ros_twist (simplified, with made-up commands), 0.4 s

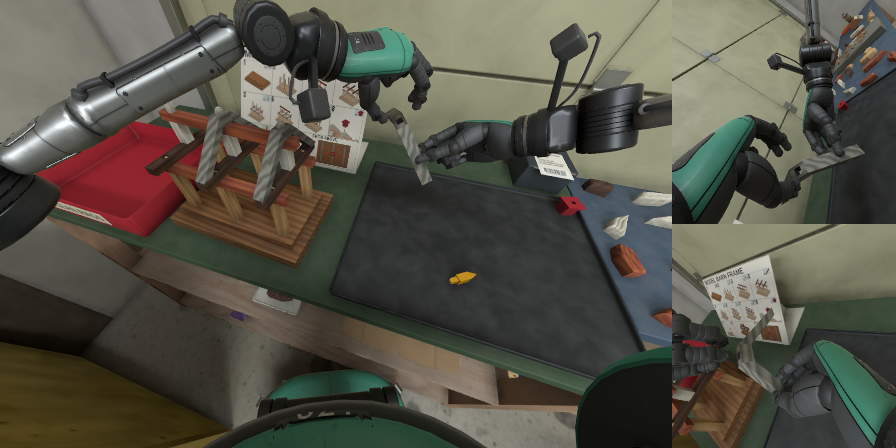R 477 -199 203, 0 87 -49, 94 -16 -29, 8, tips 16 36 125, 21 61 127, 4 58 126, -10 40 66, -21 39 59. L 500 -142 281, 36 -46 -81, -1 87 -50, 37, tips 15 -21 124, 24 -73 125, 6 -73 125, -10 -40 67, -22 -39 59. Base. Camera 136 -7 447, 62 -6 -78, -8 -100 1

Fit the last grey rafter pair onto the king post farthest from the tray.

right_twist: {linear: {x: 0.000, y: 0.000, z: 0.000}, angular: {x: 0.00, y: 0.00, z: 0.00}}
right_gripper: {position: 0.000}
right_thumb: {thumb_x: 0.000, thumb_y: 0.000, thumb_z: 0.000}
right_index: {index_x: 0.000, index_y: 0.000, index_z: 0.000}
right_middle: {middle_x: 0.000, middle_y: 0.000, middle_z: 0.000}
right_ring: {ring_x: 0.000, ring_y: 0.000, ring_z: 0.000}
right_little: {little_x: 0.000, little_y: 0.000, little_z: 0.000}
left_twist: {linear: {x: 0.022, y: -0.018, z: -0.056}, angular: {x: -0.07, y: 0.03, z: 0.01}}
left_gripper: {position: 0.037}
left_thumb: {thumb_x: 0.000, thumb_y: 0.000, thumb_z: 0.000}
left_index: {index_x: 0.000, index_y: 0.000, index_z: 0.000}
left_middle: {middle_x: 0.000, middle_y: 0.000, middle_z: 0.000}
left_ring: {ring_x: 0.000, ring_y: 0.000, ring_z: 0.000}
left_little: {little_x: 0.000, little_y: 0.000, little_z: 0.000}
cmd_vel: {linear: {x: 0.000, y: 0.000}, angular: {z: 0.000}}
